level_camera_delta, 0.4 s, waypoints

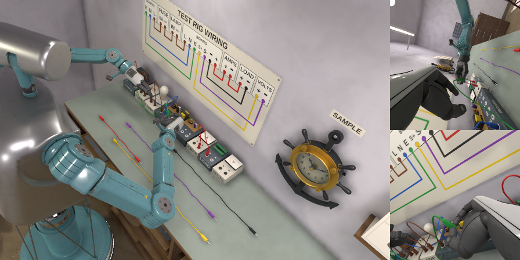R 6 970 970, -42 31 85, 90 0 45, 1, tips 18 35 106, 19 57 108, 7 45 64. L -89 940 1066, 65 76 -6, -46 45 77, 13, tips 15 -27 124, 15 -67 126, 6 -43 73. Base. Camera 1136, 10 73 67, 99 -13 0

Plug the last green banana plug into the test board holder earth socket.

R500500500500500500499t500504498i500497498m500500501 L549480427489506491500t500500500i500500500m500500500 B500500500
